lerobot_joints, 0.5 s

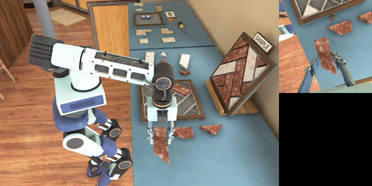R joints -64 -56 -100 101 -58 76 -92, 237 -444 944, 0 -1 -100, 94 -34 0, 51. Torso joints 321. Base. Camera 2 -933 1609, 24 74 -63, 94 -33 -3
{"j1.pos": -64.2, "j2.pos": -56.0, "j3.pos": -99.9, "j4.pos": 100.9, "j5.pos": -57.6, "j6.pos": 75.6, "j7.pos": -92.1, "grip.pos": 37, "t1.pos": 320.7, "forward.pos": 0.0, "left.pos": 0.0, "turn_left.pos": 0.0}

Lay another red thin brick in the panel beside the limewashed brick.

{"j1.pos": -65.9, "j2.pos": -44.8, "j3.pos": -95.9, "j4.pos": 119.0, "j5.pos": -49.9, "j6.pos": 66.0, "j7.pos": -53.7, "grip.pos": 29, "t1.pos": 321.9, "forward.pos": 0.0, "left.pos": 0.0, "turn_left.pos": 0.0}
